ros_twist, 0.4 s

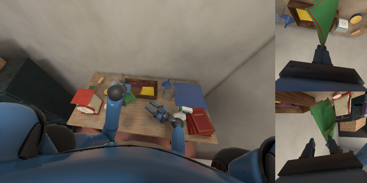R 405 -41 248, 53 84 -11, -85 53 0, 44. L 483 134 368, 73 -1 -68, 1 100 0, 5. Base. Camera 101 8 879, 55 7 -83, 12 -99 0

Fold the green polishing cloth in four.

right_twist: {linear: {x: 0.000, y: 0.000, z: 0.000}, angular: {x: 0.00, y: 0.00, z: 0.00}}
right_gripper: {position: 0.044}
left_twist: {linear: {x: 0.000, y: 0.000, z: 0.000}, angular: {x: 0.00, y: 0.00, z: 0.00}}
left_gripper: {position: 0.001}
cmd_vel: {linear: {x: 0.000, y: 0.000}, angular: {z: 0.000}}
